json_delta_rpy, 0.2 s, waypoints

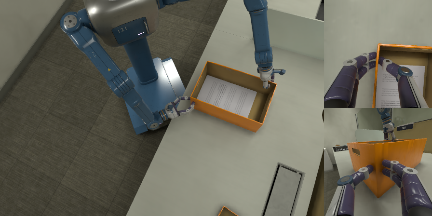R 462 165 97, -9 100 1, 100 9 0, 19, tips 0 -19 146, 12 17 147, -12 17 147. L 536 572 127, 25 26 -93, 71 -70 0, 0, tips 0 7 145, 12 -9 146, -12 -10 147. Camera 937 -9 1317, -38 1 -92, 33 93 -12

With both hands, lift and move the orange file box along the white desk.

{"right": {"position": {"x": -0.2, "y": 2.6, "z": -0.9}, "rotation": {"roll": -0.1, "pitch": 0.0, "yaw": 0.0}, "grip": 0.03, "thumb": {"thumb_x": 0.0, "thumb_y": 6.5, "thumb_z": -2.0}, "index": {"index_x": 0.0, "index_y": -3.9, "index_z": -1.0}, "middle": {"middle_x": 0.0, "middle_y": -2.9, "middle_z": -1.3}}, "left": {"position": {"x": -0.3, "y": -1.2, "z": -0.8}, "rotation": {"roll": -0.1, "pitch": -0.1, "yaw": -0.1}, "thumb": {"thumb_x": 0.0, "thumb_y": -12.0, "thumb_z": -6.1}, "index": {"index_x": 0.0, "index_y": 10.2, "index_z": -4.5}, "middle": {"middle_x": 0.0, "middle_y": 9.4, "middle_z": -3.6}}}
